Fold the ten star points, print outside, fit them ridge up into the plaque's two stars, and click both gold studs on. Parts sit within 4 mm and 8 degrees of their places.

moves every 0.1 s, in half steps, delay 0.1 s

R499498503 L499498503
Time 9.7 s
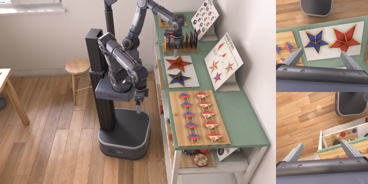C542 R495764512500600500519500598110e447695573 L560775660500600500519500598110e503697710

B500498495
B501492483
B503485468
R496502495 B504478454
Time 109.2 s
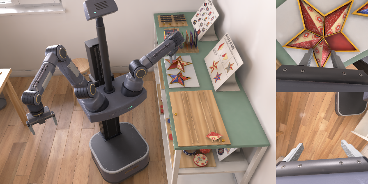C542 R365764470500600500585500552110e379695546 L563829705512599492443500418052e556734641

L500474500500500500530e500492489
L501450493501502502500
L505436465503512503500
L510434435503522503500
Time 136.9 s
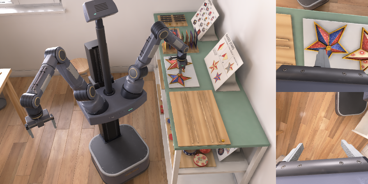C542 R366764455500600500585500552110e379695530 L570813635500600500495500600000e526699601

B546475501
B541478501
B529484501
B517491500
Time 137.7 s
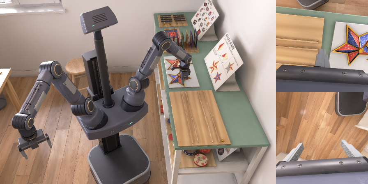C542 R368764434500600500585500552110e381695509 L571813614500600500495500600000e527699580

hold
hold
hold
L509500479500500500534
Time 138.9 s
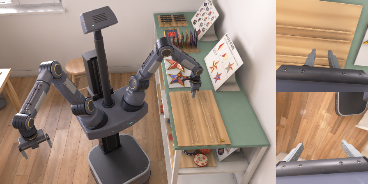C542 R368764433500600500585500553110e381695509 L588813576500600500495500600034e532703560

L552498381
L552498381
L549500384
L549500382
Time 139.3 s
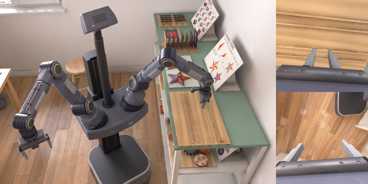C542 R368764433500600500585500553110e381695509 L600813549499600500495500600034e536711545

L551498382
L551500383e524558438
L550502386
L549506389
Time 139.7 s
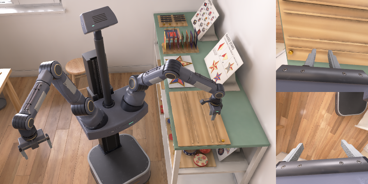C542 R368764433500600500585500553110e381695509 L611813523499600500495500600034e542724532

L547512398
L542524407
L535536423
L520540455
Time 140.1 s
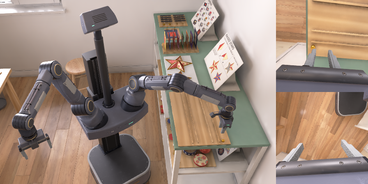C542 R368764433500600500585500553110e381695509 L621817500499600500495500600034e550742525

L507536486
L503520501
hold
hold
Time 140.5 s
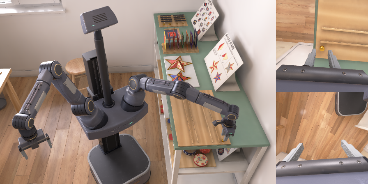C542 R368764433500600500585500553110e381695510 L623824496500600500495500600034e552746524

L501498502
hold
L499502503
L499514503
L498528501
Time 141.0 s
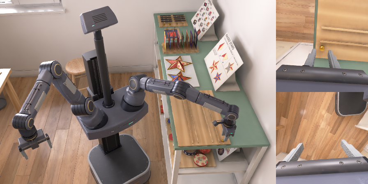C542 R368764433500600500585500553110e381695509 L623824496500600500495500600034e552747524

L498534501
L498530501
L498516501
hold
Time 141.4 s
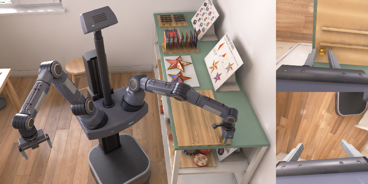C542 R368764433500600500585500553110e381695509 L623831496500600500495500600034e553750524

hold
L501498502499500498475
hold
hold
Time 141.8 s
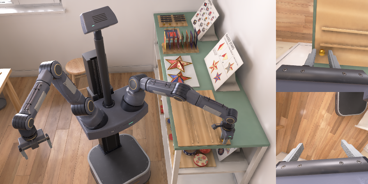C542 R368764433500600500585500553110e381695509 L623831496500600500495500600034e553749523

L498498501
hold
hold
L499494503
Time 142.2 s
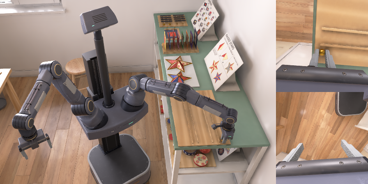C542 R368764433500600500585500553110e381695509 L623831496500600500495500600017e553749523

L499474503
L498450505
L494428522e487460505
L487418547
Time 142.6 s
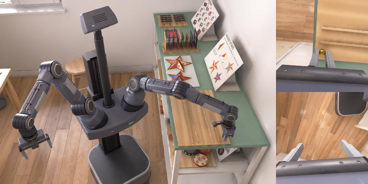C542 R368764433500600500585500553110e381695509 L622819499501600499495501600017e551743524

L478434578
L473460607
L471480624503500501500
L469492628
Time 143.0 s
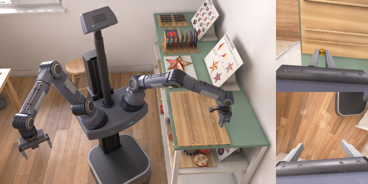C542 R368764433500600500585500553110e381695509 L617812519501600500495501600017e545726533

L468498632
L468498632e487454551
L468498632e491462551
L467500630e493466557
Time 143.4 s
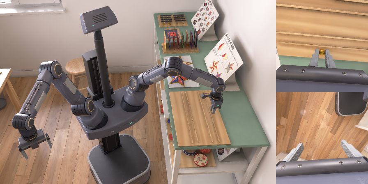C542 R368764433500600500585500553110e381695509 L610812548501600500495500600017e541715545

L467500629e496472558
L467498630e497476560
L469498628e499482559
L469500628e502486558
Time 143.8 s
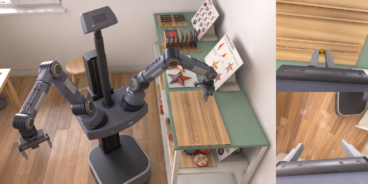C542 R368764433500600500585500553110e381695509 L603812576501600500495500600017e540709558

L469500628e503492555
L468498632e507496553
L467498629500500500500e510502550
L466498631
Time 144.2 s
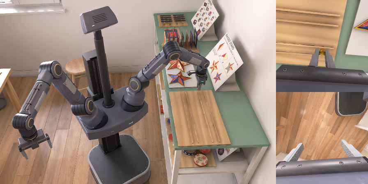C542 R368764433500600500585500553110e381695509 L596812604500600500495500600017e542708570

L467500629
L469498628
L469500628
L469500630
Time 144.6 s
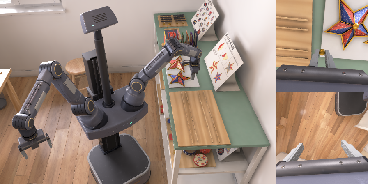C542 R368764433500600500585500553110e381695509 L588812636500600500495500600017e546712582

L469500630
L469498628e532546561
L467498629
L467500630
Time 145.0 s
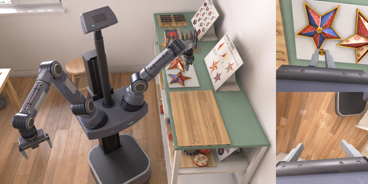C542 R368764433500600500585500553110e381695509 L582812661500600500495500600017e553722596

L467500629
L467502624
L470504616
L474508599
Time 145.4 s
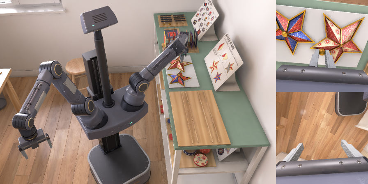C542 R368764433500600500585500553110e381695509 L575813688500600499495501600017e553735616

L481514569
L490518539
L496510517
hold
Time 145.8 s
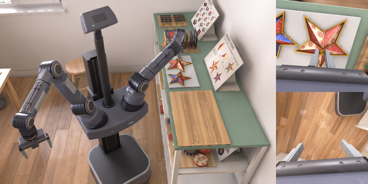C542 R368764433500600500585500553110e381695509 L572816699500600500495500600017e550743625

L499498498
hold
hold
hold
L500508500
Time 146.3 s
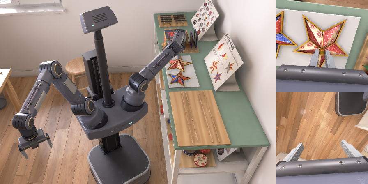C542 R368764433500600500585500553110e381695509 L572816698500600500495500600017e550742625

L500516500
L502520499
L501520497
hold
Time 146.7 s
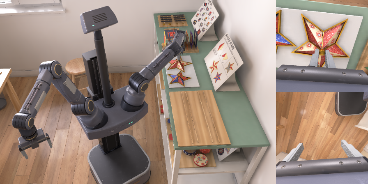C542 R368764433500600500585500553110e381695509 L573820698500600500495500600017e551744625

L499502498
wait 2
L500498500501500502510
L500498500501500502509
hold
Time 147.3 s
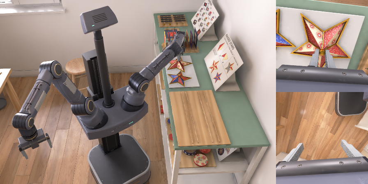C542 R368764433500600500585500553110e381695509 L573820698500600500495500600024e551745625

L497498499
L497492499
L499478498
L499476498
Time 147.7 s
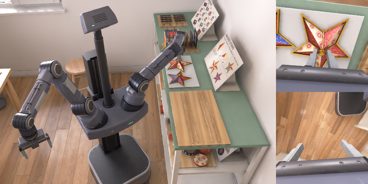C542 R368764433500600500585500553110e381695509 L573819698500600500495500600026e551744625

L498486501
hold
hold
hold
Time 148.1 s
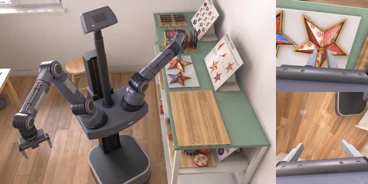C542 R368764433500600500585500553110e381695509 L573817698499600500495500600026e551743625

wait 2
L499498498499500498474
hold
L497498499500500500500
hold
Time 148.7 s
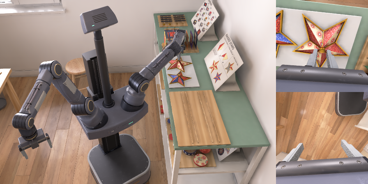C542 R368764433500600500585500553110e381695509 L573817698500600500495500600014e551743625

hold
hold
L500502500
L500506500
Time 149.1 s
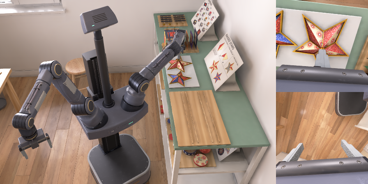C542 R368764433500600500585500553110e381695509 L573817698500600500495500600000e551743625

L497510499
L497510499e506508498
L497508499
L499504498
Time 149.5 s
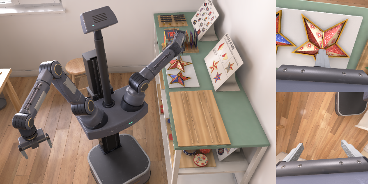C542 R368764433500600500585500553110e381695509 L572819698500600500495500600000e551744625

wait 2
L499510498
L499516498
L499522498
L499526498
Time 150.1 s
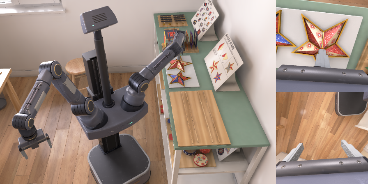C542 R368764433500600500585500553110e381695509 L572819698500600501495499600000e551744625

L499526498
hold
hold
L499506498496500502540
L497484499496500502540
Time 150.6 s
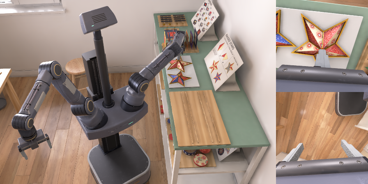C542 R368765433500600500585500553110e381695509 L572819698501600501495499600000e551744625

L493452494500500500540
L490424487502500499540
L482418473500500500540
L474420463500500500540
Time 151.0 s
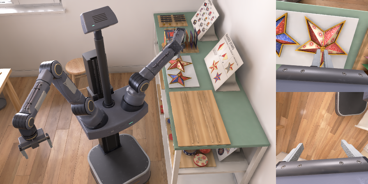C542 R368764433500600500585500553110e381695509 L571808696500600500495500600023e549736621

L470426458500500500540
L472436459498500501535e489448457
L478452468e491464469
L485466478e491476478
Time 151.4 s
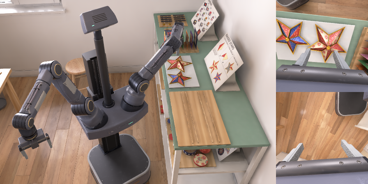C542 R368764433500600500585500553110e381695509 L565793688500600500495500600079e547724612

L492484490
L497494497500500500500
hold
hold
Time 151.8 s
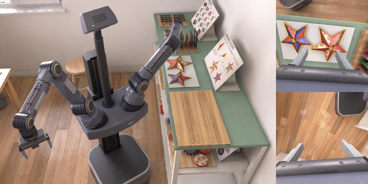C542 R368764433500600500585500553110e381695509 L564790686500600500495500600080e546722610

hold
hold
hold
hold
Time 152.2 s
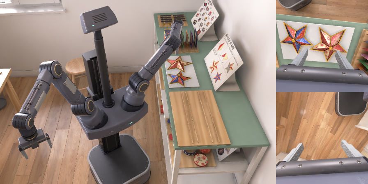C542 R368764433500600500585500553110e381695509 L564790686500600500495500600080e546722611

hold
hold
hold
hold
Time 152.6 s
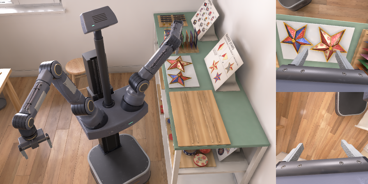C542 R368764433500600500585500553110e381695509 L564790686500600500495500600080e546722611

done
